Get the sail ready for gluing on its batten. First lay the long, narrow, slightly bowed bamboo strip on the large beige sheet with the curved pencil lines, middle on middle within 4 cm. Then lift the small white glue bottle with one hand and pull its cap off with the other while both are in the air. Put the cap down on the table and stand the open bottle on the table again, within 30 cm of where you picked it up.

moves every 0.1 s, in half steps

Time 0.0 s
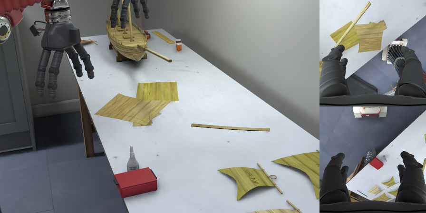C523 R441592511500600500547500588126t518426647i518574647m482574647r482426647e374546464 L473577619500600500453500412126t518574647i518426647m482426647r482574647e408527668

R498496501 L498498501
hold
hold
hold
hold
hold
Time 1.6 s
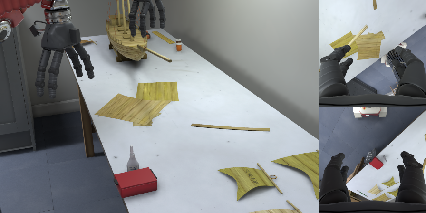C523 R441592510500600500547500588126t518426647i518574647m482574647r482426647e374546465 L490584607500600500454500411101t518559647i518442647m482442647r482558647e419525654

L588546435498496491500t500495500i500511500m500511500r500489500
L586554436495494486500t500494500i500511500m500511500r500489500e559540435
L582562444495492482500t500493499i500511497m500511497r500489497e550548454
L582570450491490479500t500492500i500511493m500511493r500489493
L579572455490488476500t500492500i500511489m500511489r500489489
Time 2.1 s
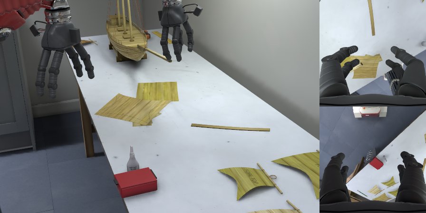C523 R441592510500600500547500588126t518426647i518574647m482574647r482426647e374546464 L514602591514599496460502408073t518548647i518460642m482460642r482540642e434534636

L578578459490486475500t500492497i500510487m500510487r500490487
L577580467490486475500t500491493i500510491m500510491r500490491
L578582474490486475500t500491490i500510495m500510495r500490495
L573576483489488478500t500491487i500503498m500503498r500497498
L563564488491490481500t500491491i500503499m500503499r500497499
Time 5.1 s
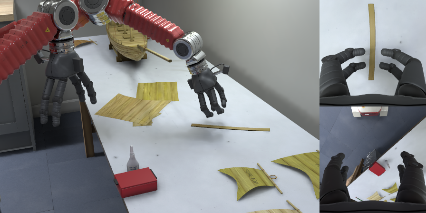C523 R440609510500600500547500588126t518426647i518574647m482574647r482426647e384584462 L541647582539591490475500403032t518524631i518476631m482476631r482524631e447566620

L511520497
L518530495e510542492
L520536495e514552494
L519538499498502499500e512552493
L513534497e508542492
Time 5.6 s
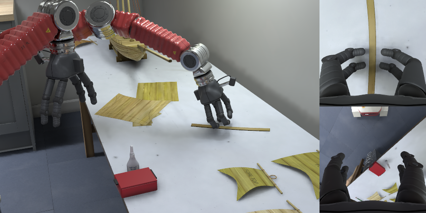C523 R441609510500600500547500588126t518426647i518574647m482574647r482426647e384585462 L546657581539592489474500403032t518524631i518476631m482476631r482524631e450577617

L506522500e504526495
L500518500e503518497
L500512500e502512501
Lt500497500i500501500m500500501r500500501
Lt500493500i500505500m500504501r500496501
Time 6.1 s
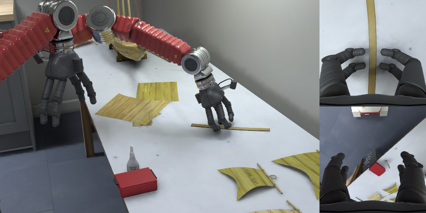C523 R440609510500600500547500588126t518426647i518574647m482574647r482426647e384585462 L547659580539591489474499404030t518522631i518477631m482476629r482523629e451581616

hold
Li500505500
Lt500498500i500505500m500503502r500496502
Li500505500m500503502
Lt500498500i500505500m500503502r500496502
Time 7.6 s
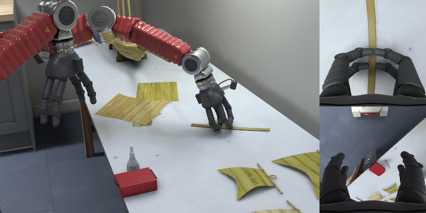C523 R440609510500600500547500588126t518426647i518574647m482574647r482426647e384585462 L547659580539591489474499403000t518507631i518494632m482484629r482514629e451581616

Lt500499498i500504497m500502500r500498500
Li500505497
hold
Lt500498499
hold
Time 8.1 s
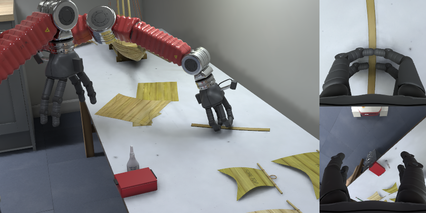C523 R440609510500600500547500588126t518426647i518574647m482574647r482426647e384585462 L547659580539591489474499404000t518508630i518496630m482484629r482514629e451581616

hold
hold
Lt500498499
hold
Lt500499499
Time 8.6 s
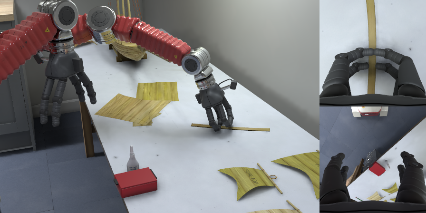C523 R440609510500600500547500588126t518426647i518574647m482574647r482426647e384585462 L547659580539591489474499404000t518508630i518496630m482484629r482514629e451581616

Li500503499
hold
hold
Li500503498
hold
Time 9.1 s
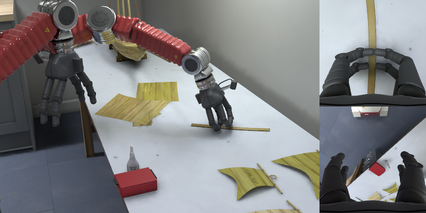C523 R440609510500600500547500588126t518426647i518574647m482574647r482426647e384585462 L547659580539591489474499404000t518509631i518496631m482484629r482514629e451581616

Li500502498
hold
hold
hold
hold
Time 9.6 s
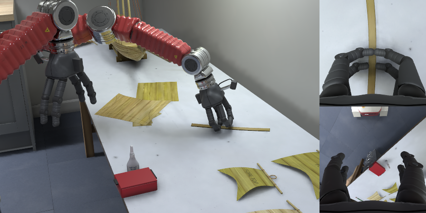C523 R440609510500600500547500588126t518426647i518574647m482574647r482426647e384585462 L547659580539591489474499404000t518509630i518496630m482484629r482514629e451581616

hold
hold
hold
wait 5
Lt500499499
hold
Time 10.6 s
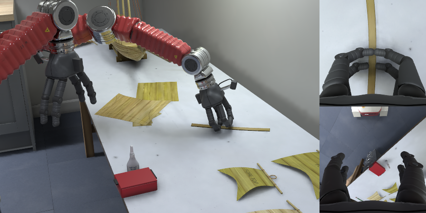C523 R440609510500600500547500588126t518426647i518574647m482574647r482426647e384585462 L547659580539591489474499404000t518509630i518496630m482484629r482514629e451581616

hold
hold
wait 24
L498504501
L496498501
L488488499
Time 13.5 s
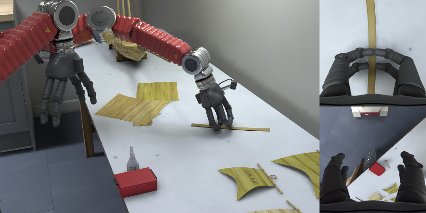C523 R441609510500600500547500588126t518426647i518574647m482574647r482426647e384585462 L547659580539591489474500404000t518509630i518496630m482484629r482514629e451580616

L474478495r500498500
L452474495
L429480495e479438546
L411488499e474448565
L398492501e472458573
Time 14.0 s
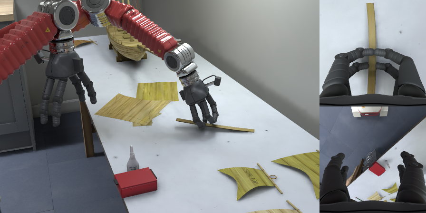C523 R441609510499600500547500588126t518426647i518574647m482574647r482426647e384584462 L532655579540591489474500403000t518509630i518496630m482484630r482514630e446566627

L392490510499496502500e468462572
L389488519499492502500e464458563
L386486529499488502500e459454557
L388486538501486502500e456456554
L390486547501482502500e453464558
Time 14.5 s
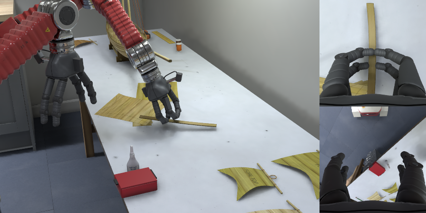C523 R441609510499600500547500588126t518426647i518574647m482574647r482426647e384584462 L502652584540591491481499402000t518509630i518496630m482484630r482514630e436554645

L395488556501480502500
L403488567501480502500
L411490575501480502500
L421496584501480502500
L433500592502480501500t500498499
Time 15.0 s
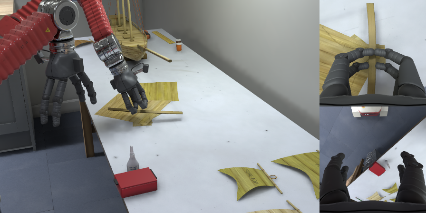C523 R441609510499600500547500588126t518426647i518574647m482574647r482426647e384585462 L477650602541591498499498400000t518509630i518496630m482484630r482514630e420553666

L446506597502480501500e433514571
L459512599502480501500e434498550
L471518590502482501500
L482524574504486501500
L490526551
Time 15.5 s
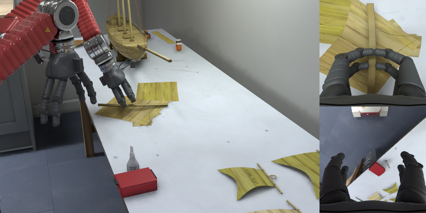C523 R441609511499600500547500588126t518426647i518574647m482574647r482426647e384585462 L467654626541591505515498401000t518509630i518496630m482484630r482514630e404554679

L495524526502496501500
L499518512
L498512506
L499506502t500499499
Lt500497498i500505497m500505498r500495498
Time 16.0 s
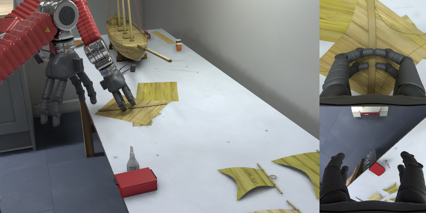C523 R440609510500600500547500588126t518426647i518574647m482574647r482426647e384585462 L466659629541591506517499401000t518509630i518496630m482484629r482514630e405556680

Lt500494496i500510494m500510496r500491496
Lt500492496i500512493m500512495r500489495
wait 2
Lt500497498i500505496m500508497r500493497
Lt500508501i500491499m500499499r500502499
Lt500515502i500480501m500492501r500509501
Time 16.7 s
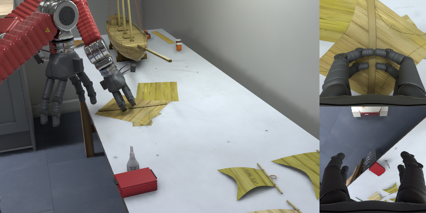C523 R441609510500600500547500588126t518426647i518574647m482574647r482426647e384585462 L466659629540591506517499401003t518512630i518493629m482484628r482514629e405556680

Lt500516502i500480501m500491501r500511501
Lt500510501m500489503r500512503
Lm500490503r500511502
Lt500501499m500491503r500509502
Lt500500499m500491504r500508503
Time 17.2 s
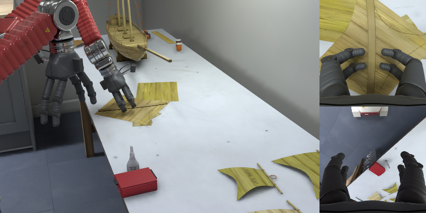C523 R441609510500600500547500588126t518426647i518574647m482574647r482426647e384585462 L466659629540591506517499401033t518525631i518476630m482477629r482524629e405556680

hold
L499500502m500492504
L499496502r500505503
L499488502
L499476502m500495503r500502502
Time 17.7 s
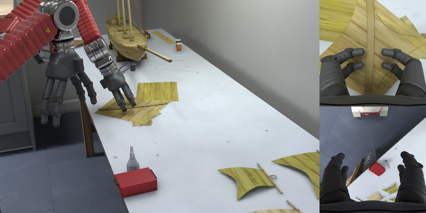C523 R441610510499600500547500588126t518426647i518574647m482574647r482426647e384585462 L466657629540591506517499401033t518525631i518476630m482470632r482530632e404555680

L500462500m500501500r500497499
L498454499m500505498r500495498
L498456501
L499466502m500504498
L500476500
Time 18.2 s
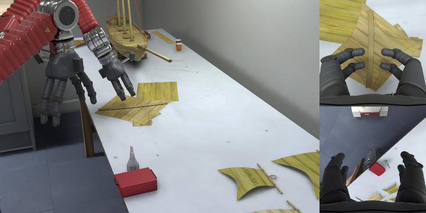C523 R441609510500600500547500588126t518426647i518574647m482574647r482426647e384585462 L466647629541591506517499401033t518525631i518476630m482475631r482525631e399548678

Lm500501500
hold
L498496501
hold
Li500500501
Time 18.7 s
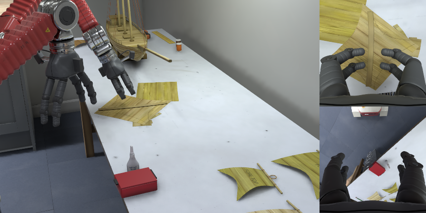C523 R441609510500600500547500588126t518426647i518574647m482574647r482426647e384585462 L466647629541591506517499401033t518525631i518476630m482475631r482525631e398547678

Lt500504505i500495505m500496505r500504505
Lt500516513i500481514m500481514r500518514
Lt500536516i500464516m500464516r500536516
Lt500537511i500460510m500460510r500540510
Lt500528503i500474503m500475503r500526503
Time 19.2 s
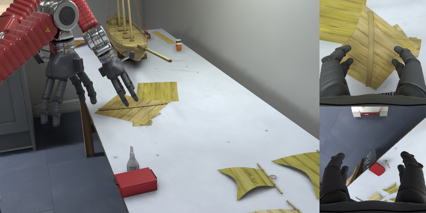C523 R441609510500600500547500588126t518426647i518574647m482574647r482426647e384585462 L466647629541591506517499401112t518563648i518435648m482435648r482565648e398547678

Lt500516499i500485499m500485499r500515499
Lt500508498m500494499r500506499
hold
Rt500501500i500499500m500499500r500501500 L500498500t500498500i500501500m500501500r500499500
R499498502497494497500t500505500i500495500m500495500r500505500 L500494492501506502500t500494500i500506500m500505500r500495500e506494491
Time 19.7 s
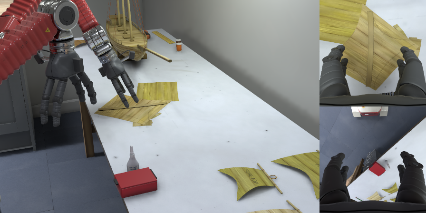C523 R441609510500600500546500589126t518427647i518573647m482573647r482427647e384585462 L466647629540591506516499401126t518572647i518427647m482427647r482573647e398547678

R501500502495486495500t500508500i500492500m500492500r500508500e497488497 L501488482505514504500t500491500i500509500m500508500r500492500
R503504505492472490500t500510500i500490500m500490500r500510500e487476486 L503480466511526505500t500490500i500510500m500509500r500490500
R504508507490460485500t500510500i500490500m500490500r500510500e481462480 L507474450514538508500t500491500i500510500m500510500r500490500
R507510506488450482500t500508500i500490500m500490500r500510500e479458480 L509470436518550511500t500493500i500510500m500510500r500490500
R509512506485442479500t500506500i500490500m500490500r500510500e482476481 L510464424521560514500t500495499i500510499m500510499r500490499
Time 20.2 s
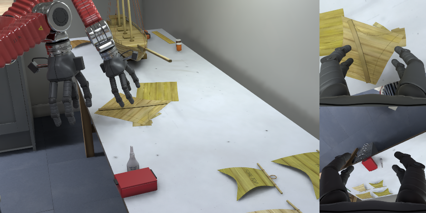C523 R443612512514599493513505599099t518442647i518557647m482557647r482443647e381577459 L468641616535594505481512403099t518558647i518443647m482443647r482557647e405544672

R509514506483440479500t500505500i500489500m500489500r500511500e488498482 L510462420519562514500t500495500i500511500m500510500r500490500
R508516508481438480500t500506500i500489500m500489500r500511500e492504485 L512462418519564514500t500494500i500511500m500510500r500489500
R508516508476438481500t500507500i500489500m500489500r500511500e493504488 L511464420517566513500t500493500i500511500m500511500r500489500
R508518508472440482500t500508500i500489500m500489500r500511500e492500490 L511466420515566514500t500492500i500511500m500511500r500489500
R508518508470444481500t500508500i500489500m500489500r500511500e492500490 L511468422513564514500t500492500i500511500m500511500r500489500
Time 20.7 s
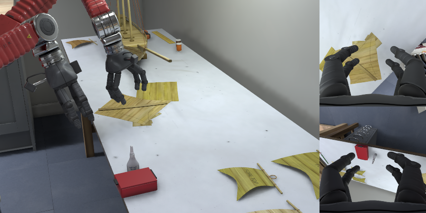C523 R446617514538592486460530587072t518452647i518541647m482541647r482459647e378577455 L471632593524597504427521434072t518548647i518460647m482459647r482541647e417540656

R508518508467444483500t500508500i500489500m500489500r500511500 L511468420513566512500t500492500i500512500m500511500r500489500e543506448
R509520506465446484500t500508500i500495500m500495500r500505500 L511472420511566511500t500492500i500512500m500511500r500488500e546518454
R510520509462446486500t500508500i500496500m500496500r500504500e499510496 L511472420509566511500t500492500i500512500m500512500r500488500e548524455
R508522508459448485500e501514496 L511472422509566513500t500491500i500511500m500512500r500488500e546528453
R509524506456450486500t500505500 L511474420507566512500t500490500i500505500m500506500r500495500e546530446
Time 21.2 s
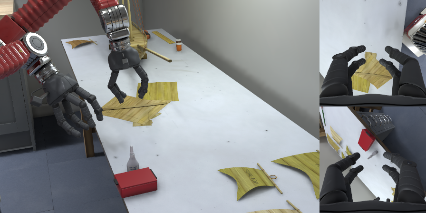C523 R450624515559578480433562541053t518464647i518533647m482533647r482467647e377578454 L475625571514599502401514492042t518534647i518477647m482475647r482524647e430544642

R509522506456452488500t500503499i500496499m500496499r500504499 L511478422505566512500t500489500i500504500m500505500r500496500e544532446
R508520508454454487500t500511498i500484496m500484496r500516496 L511476422506566510500t500489500e544538444
R508524508451458489500t500503500i500500499m500500499r500500499 L509478422504566509500t500498499i500506498m500507498r500493498e544544439
R511524507449460490500i500504501m500504501r500496501 L511482422501566511500t500499500i500501500m500501500r500499500e536540435
R509526506445462489500t500497501i500508502m500508502r500492502 L509484430501560511500t500497500i500499500e524526434
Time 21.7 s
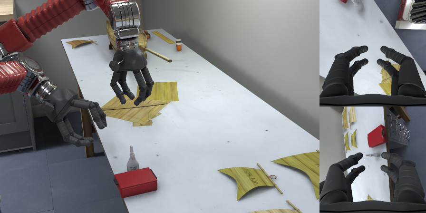C523 R453630517576560476435573479044t518469647i518529646m482529646r482471646e379575456 L478620549503600500415503552028t518525646i518481646m482481646r482519646e441554626

R508524508443464489500 L507482438500552508500t500494499i500505499m500505499r500495499e521526437
R509524506444468491500 L504486455499538504500t500499500i500499500m500499500r500501500e523542461
R509526506442470492500 L505494474499524502500t500499500i500499500m500500499r500500499e525554478
R511526507440472492500 L503496488i500497501m500497501r500503501e515538492
R511526507438476491500 L499496498500502500500
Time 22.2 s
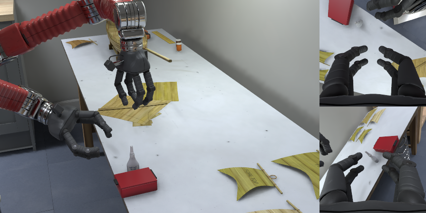C523 R457638518588538472455550426047t518469647i518531647m482531647r482469647e383571467 L479618540500600500430500572025t518521646i518480646m482480646r482520646e447564616

R510530509436478491500
R512532508438480491500 Li500499500
R514536508444484493500e526530551
R516538509452488495500e522556527
R513532506464492496500e515554512
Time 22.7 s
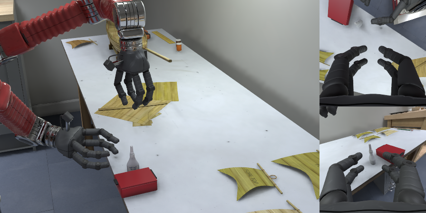C523 R461647521595517472471506404047t518469647i518531647m482531647r482469647e390577481 L479618540500600500430500572026t518521646i518479647m482479647r482521647e447564616

R509522505478494496500e509534511
R503510503488498497500e505520505
hold
R498498501500500500500
hold
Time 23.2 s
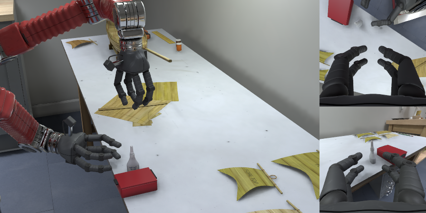C523 R462649521595513473473500404047t518469647i518531647m482531647r482469647e392582482 L479618540500600500430500572026t518521646i518479647m482479647r482521647e447564616

hold
R498496499
R498494499 L498494501
R498492499 L498492501
hold
R498496501
hold
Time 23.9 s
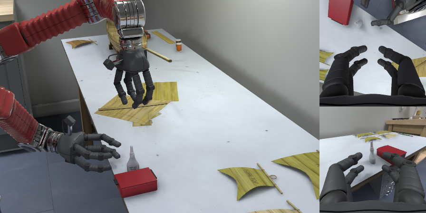C523 R462649521595513473473500404047t518469647i518531647m482531647r482469647e391582482 L479617540500600500430500572026t518521646i518479647m482479647r482521647e447563616

hold
R504498499e500508494
R511500499e499516487
R520504495e498526483
R527508493e498524485
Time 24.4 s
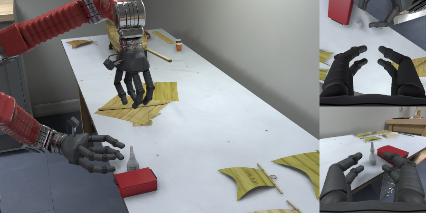C523 R465650520595513473472500404047t518469647i518531647m482531647r482469647e391585480 L479617540500600500430500572026t518521646i518479647m482479647r482521647e447564616

R534508491e498528485
R538508492e498534485
R536506489e497526487 L498498499
R527502491
R516500496
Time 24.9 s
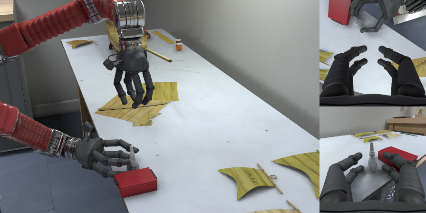C523 R474652518595513473472500404047t518469647i518531647m482531647r482469647e391592477 L479617540500600500430500572026t518521646i518479647m482479647r482521647e447564616

R509500498
hold
hold
Rt500502500i500498500m500498500r500502500
Rt500505500i500495500m500495500r500505500
Rt500505500i500495500m500495500r500505500
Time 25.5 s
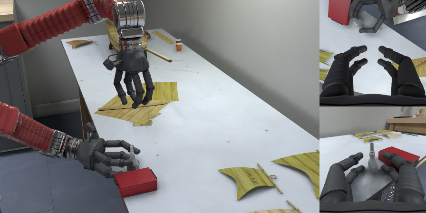C523 R475653518595513473473500404041t518472647i518529647m482529647r482471647e391592477 L479617540500600500430500572026t518521646i518479647m482479647r482521647e447564616

Rt500505500i500494500m500494500r500506500
Rt500505500i500495500m500495500r500505500
Rt500505500i500494500m500494500r500506500
Rt500506500i500494500m500494500r500506500
Rt500505500i500494500m500494500r500506500
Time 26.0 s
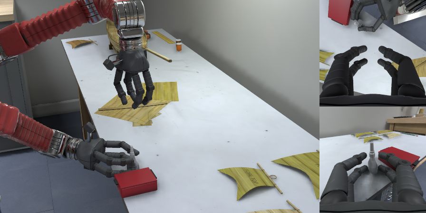C523 R475653517595513473473500404024t518480647i518520647m482520647r482480647e391592477 L479617540500600500430500572026t518521646i518479647m482479647r482521647e447564616

Rt500505500i500494500m500494500r500506500
Rt500505500i500494500m500494500r500506500
Rt500505500i500494500m500499500r500501500
Rt500505500i500494500m500500499
Rt500505500i500494500
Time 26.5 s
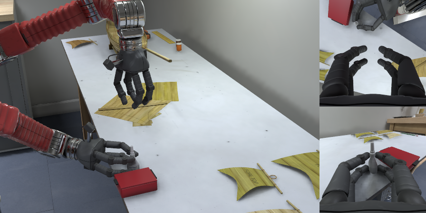C523 R475653517595513473473500404008t518488647i518512647m482518647r482482648e391592477 L479617540500600500430500572026t518521646i518479647m482479647r482521647e447564616

Rt500505500i500494500r500501499
Rt500504498i500494497m500493498r500508497
Rt500512493i500482490m500480492r500521491
Rt500520489i500471483m500470486r500530485
Rt500522488i500469482m500468484r500532483
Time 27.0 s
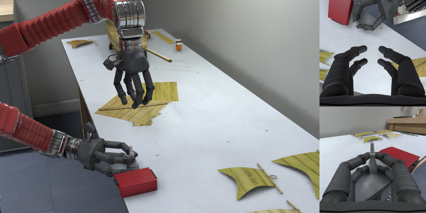C523 R475653517595513473473500404003t519490646i518509646m482516646r482484646e391592477 L479617540500600500430500572026t518521646i518479647m482479647r482521647e447564616

Ri500470482m500469484
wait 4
R499498502
hold
hold
hold
R499490502
R499482504
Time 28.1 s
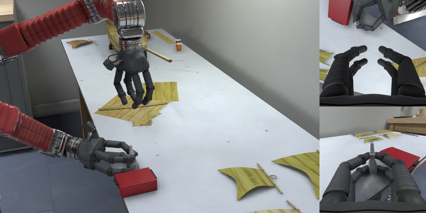C523 R476652518595513473473500404002t519490646i518509646m482515646r482484646e391592477 L479618540500600500430500572026t518521646i518479647m482479647r482521647e447564616

R497468510
R497454520
R498444539
R497442557
R497452565
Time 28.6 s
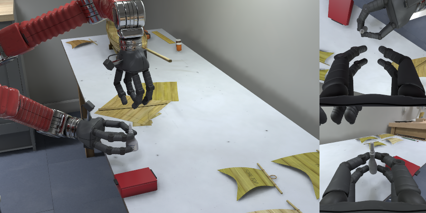C523 R475639528595513473473500404002t519490646i518509646m482515646r482484646e392585481 L479617540500600500430500572026t518521646i518479647m482479647r482521647e447564616

R495466563
R497480549
R497488532
R498494516
hold
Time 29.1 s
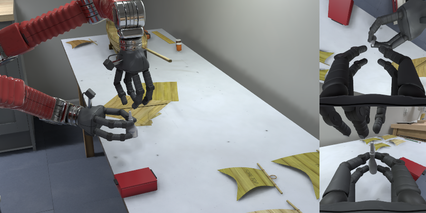C523 R474636537595513473472500404002t519490646i518509646m482515646r482484646e393584489 L479617540500600500430500572026t518521646i518479647m482479647r482521647e447564616

hold
hold
L498502501i500501500m500503499r500498499
L498508501t500496499i500507498m500508498r500492498
L498516501t500499500i500501500m500501500r500499500
L498520501t500497499i500504499m500504499r500496499
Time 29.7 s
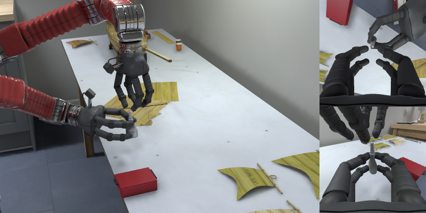C523 R474636537595513473473500404002t519490646i518509646m482515646r482484646e393584489 L478620540500600501430500572021t518519646i518482646m482483646r482517646e447564616

L498522501t500501501i500498501m500497501r500503501
L498522501
L498516501
L498508501
hold
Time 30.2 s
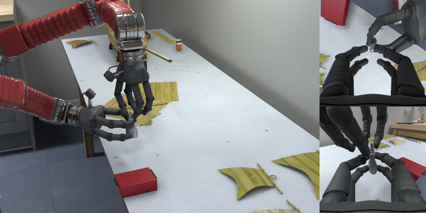C523 R474636537595513473473500404002t519490646i518509646m482515646r482484646e393584489 L478625540500600501430499572023t518520647i518481647m482481647r482519647e447566616

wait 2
Lt500496500i500503500m500504500r500496500
Lt500494500i500505500m500505500r500495500
Li500505500m500506500r500495500
Lt500494500i500505500m500506500r500495500
Lt500495500i500505500m500506500r500495500
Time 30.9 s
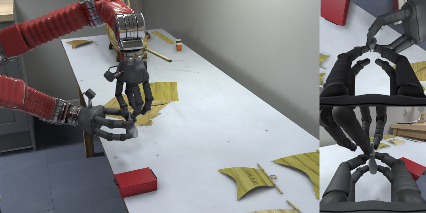C523 R474636537595513473473500404002t519490646i518509646m482515646r482484646e393584489 L478625540500600500430500572011t518513647i518486647m482487647r482514647e447566616

Lt500495500i500505500m500506500r500495500
Lt500495500i500502500m500506500r500495500
Lt500499500i500500499m500505500r500495500
Li500500499r500495499
Lt500495497i500509497m500506497r500494497
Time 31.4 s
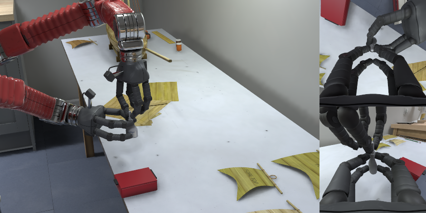C523 R474636537595513473473500404002t519490646i518509646m482515646r482484646e393584489 L478625540500600500430500572005t518509647i518488647m482494647r482507647e447566616

Lt500490495i500515494m500512493r500489494
Lt500487494i500519492m500517491r500485492
hold
Lm500515492
hold
Lt500492497i500512495m500510495r500490496
Lt500495498i500508497m500506497r500495497
Lt500490496i500514494m500512494r500489495
Lt500485492i500522489m500520489r500481489
L500496500t500483491i500525487m500522487r500478488
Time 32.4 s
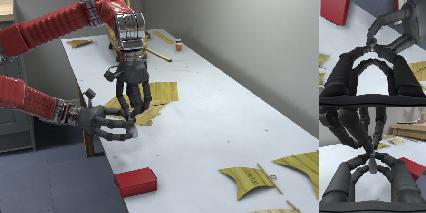C523 R474636537595513473473500404002t519490646i518509646m482515646r482484646e393584489 L478625540500600500430500572002t518507646i518489646m482496646r482506645e447566616

L500492500
L498484499
L496474501t500482490i500526486m500524485r500476486
L496466501t500478488i500531482m500528482r500472483e498494501
L496462499t500476485i500534478m500532477r500468478
